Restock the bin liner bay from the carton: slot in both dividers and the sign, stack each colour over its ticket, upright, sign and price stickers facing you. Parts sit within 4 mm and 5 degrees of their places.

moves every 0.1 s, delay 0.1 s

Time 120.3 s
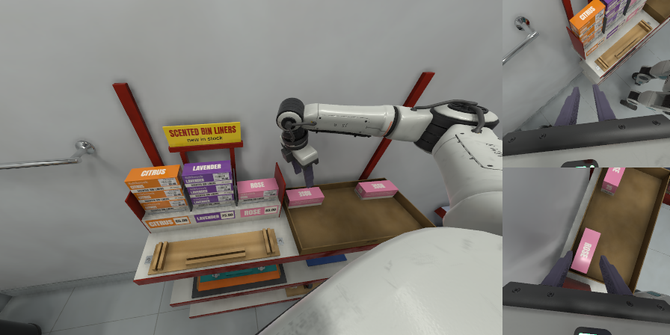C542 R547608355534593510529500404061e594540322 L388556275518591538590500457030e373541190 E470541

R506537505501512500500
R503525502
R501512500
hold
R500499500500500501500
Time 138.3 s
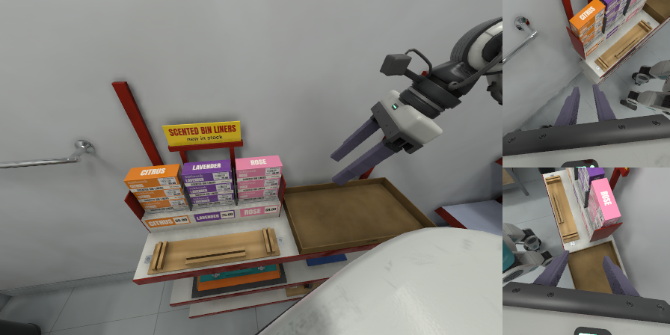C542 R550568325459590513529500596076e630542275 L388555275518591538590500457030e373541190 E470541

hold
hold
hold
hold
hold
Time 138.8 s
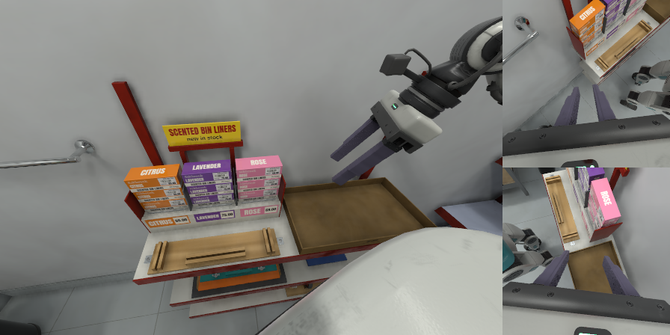C542 R550568325459591512529500596076e630542275 L388555275518591538590500457030e373541190 E470541

done
